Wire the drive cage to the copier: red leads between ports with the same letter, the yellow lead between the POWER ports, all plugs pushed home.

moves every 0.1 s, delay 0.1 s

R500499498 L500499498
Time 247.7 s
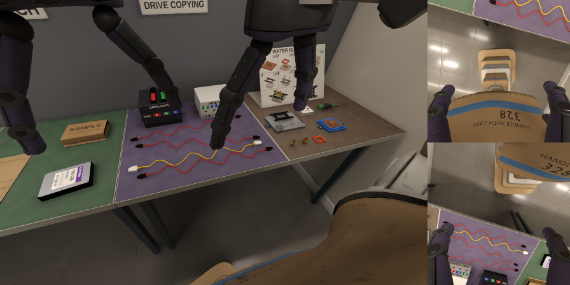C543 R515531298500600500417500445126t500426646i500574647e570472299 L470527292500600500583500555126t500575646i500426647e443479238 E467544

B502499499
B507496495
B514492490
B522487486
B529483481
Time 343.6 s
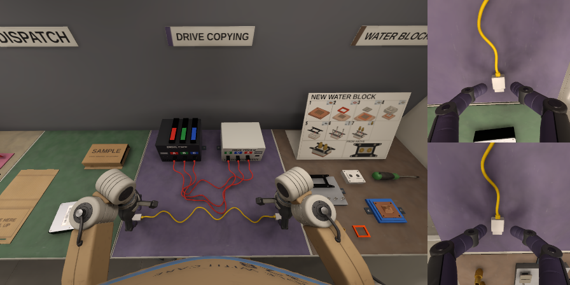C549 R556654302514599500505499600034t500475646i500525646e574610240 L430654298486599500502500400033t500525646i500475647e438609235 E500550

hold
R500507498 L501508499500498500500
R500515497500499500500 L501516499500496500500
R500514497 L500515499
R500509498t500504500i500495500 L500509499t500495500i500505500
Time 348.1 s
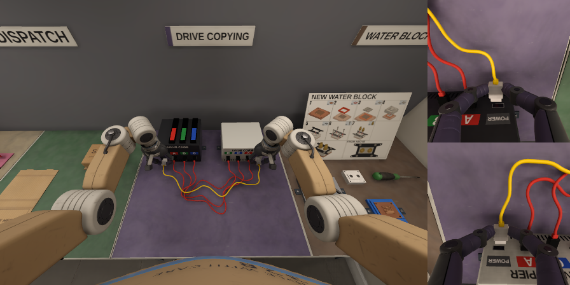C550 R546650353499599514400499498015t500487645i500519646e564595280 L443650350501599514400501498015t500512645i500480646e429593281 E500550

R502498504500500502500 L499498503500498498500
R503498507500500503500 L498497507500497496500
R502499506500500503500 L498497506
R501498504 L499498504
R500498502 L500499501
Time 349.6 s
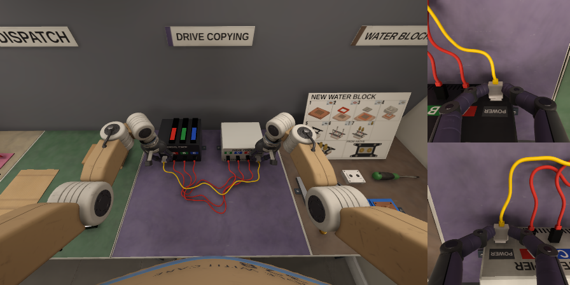C549 R547650357495599514400496498014t500488644i500519646e564592285 L442650354504599513400504496014t500511644i500480646e427590285 E500550

R500498503 L500498503t500463473
R500499504500501500500
R500498504 L500498504
R500498505 L500498504
R500498506501500500500 L500498505
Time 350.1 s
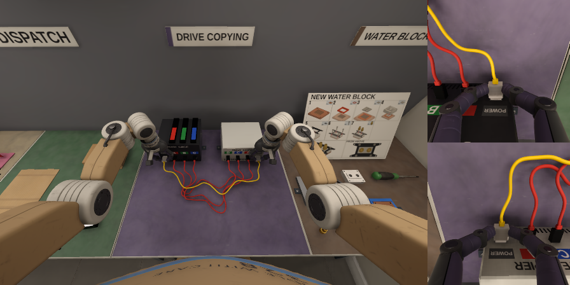C549 R547650358496599513400497498014t500488644i500519646e565591287 L442650356503599513400503495014t500511644i500480646e427589286 E500550

R500498507 L500498506
R500498507 L500498507
R500498508 L500498508501500500500
R500499508 L500498508
R500498507 L500498507
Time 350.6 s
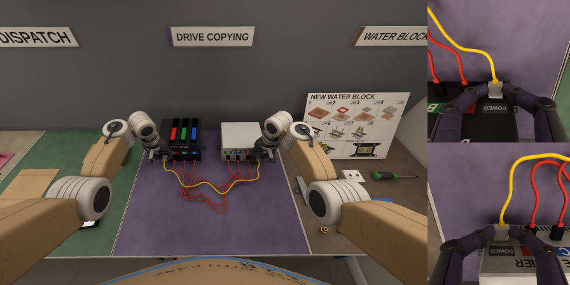C549 R547650360497599513400497498014t500488644i500519646e565589288 L442650357502599513400503496014t500511644i500480646e426588288 E500550

R500498507
L500498507
R500498508 L500498508
R500498509 L500498509
hold
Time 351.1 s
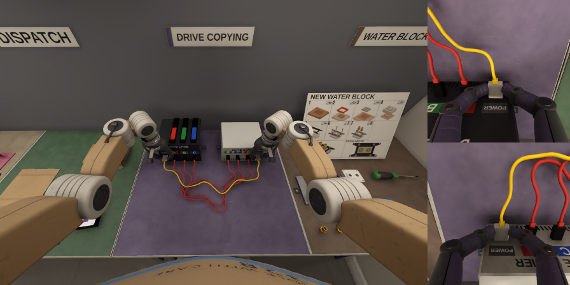C549 R547650361497599513400497498014t500488644i500519646e565589290 L442650358502599513400503496014t500511644i500480646e426587289 E500550

R500498510 L500498510
hold
hold
R500498505 L500498504
R500498501t500529482i500454470 L500498500t500470481i500547470
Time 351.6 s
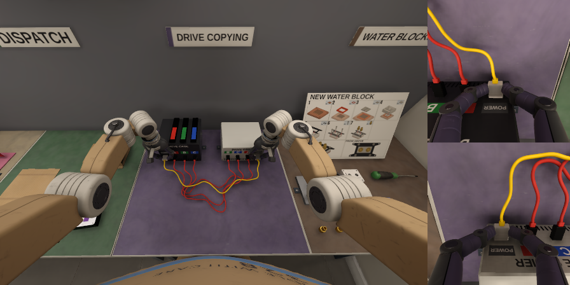C549 R547650361497599513400497498014t500488644i500519646e565588291 L442650358502599513400503496014t500511644i500480646e426586291 E500550

R498497501t500511495i500482493 L501498499t500489495i500519493
R497497501t500499500i500501500 L503497500t500501500i500499500
Rt500497500i500503500 L503497500t500503500i500497500
R498496501 L503497500i500497500
R499494499 L502494499t500500499
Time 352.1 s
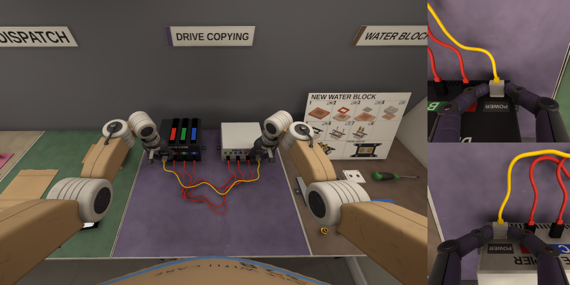C550 R546649359496599514400497498021t500484645i500521646e565590287 L442650356502599514400503496021t500515645i500478646e427588286 E500550

R500491497i500499500 L501490497i500501500
R502489494502500500500t500502499 L498488494501500500500t500498499i500502500
R504489492t500502499 L496489492502500500500
R504492493502500499500t500497501 L497493493502500501500t500504501e504507492
Rt500495502i500500501 L498496496t500506501e505507492
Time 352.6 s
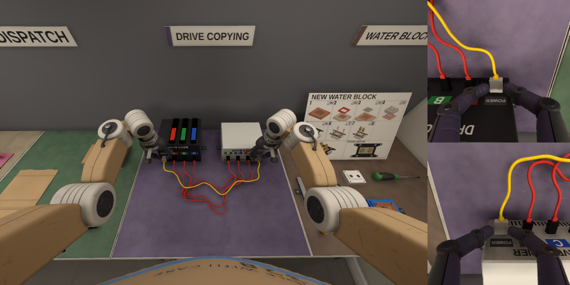C550 R547645358496599516400497498019t500485644i500521646e564592284 L442646354502599516400503496020t500515644i500479646e428590284 E500550

R501499499500500500500t500494502i500501501 Lt500506501e506507492
Le506506493
Lt500502501i500499500e504505494
Rt500499500
R500498498 Le503502496
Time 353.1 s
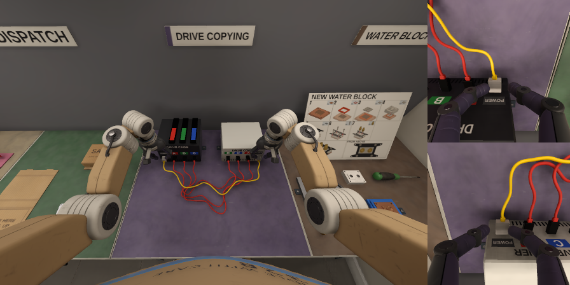C550 R548645357497599516400497498026t500479646i500521647e564592283 L441646354502599516400503496027t500522646i500479646e432594279 E500550

hold
hold
Re497502498
hold
Re496503496
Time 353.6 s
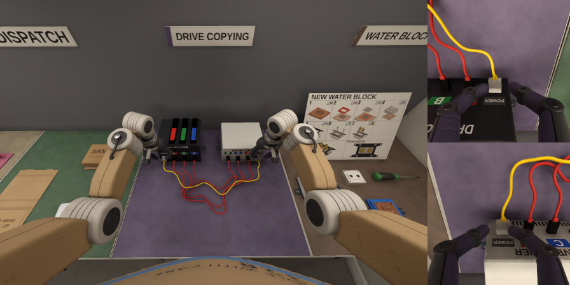C550 R548645357497599516400497498027t500478646i500521647e563593283 L441646354502599516400503495028t500522646i500478646e432596277 E500550

R502494496502500500500t500488500i500512500 L497495496501500500500t500512500i500488500
R508489489503500499500t500483500i500517500 L492489490503501500500t500516500i500484500
R513485484505500499500 L488485484505501500500t500514500
R515484483506500499500 L487485482506501501500
R514485483506500499500 L486485482506501501500
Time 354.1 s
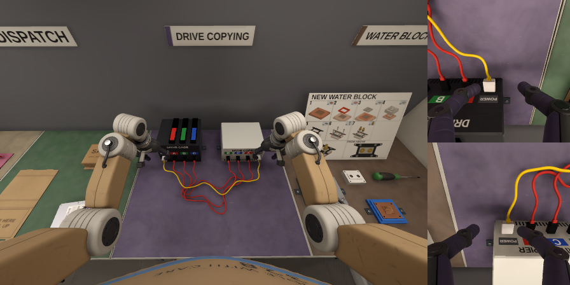C550 R551641353497598522400497498057t500463646i500536647e563598276 L438641350502598521400503497057t500537646i500464646e432599272 E500550

R515486483505500499500 L485486482505500501500
R515487483505500499500 L485486483505500501500
R516486482505500499500 L485486482505501501500e497508482
R513488484504500499500 L488488484505501501500e498507485
R509491488504500499500 L491491488504500501500
